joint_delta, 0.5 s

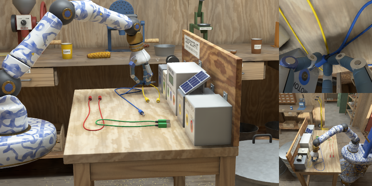R joints -19 36 9 73 -6 57 -93, 610 256 50, 22 11 -97, -51 86 -2, 8, tips 0 -16 145, 9 8 143, -4 7 142. Torso joints 406. Base. Camera 305 -1695 474, 14 96 -23, 99 -15 -1

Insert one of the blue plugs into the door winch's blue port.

R437491459480483536653492t500512494i490491493m507491495 B500500500
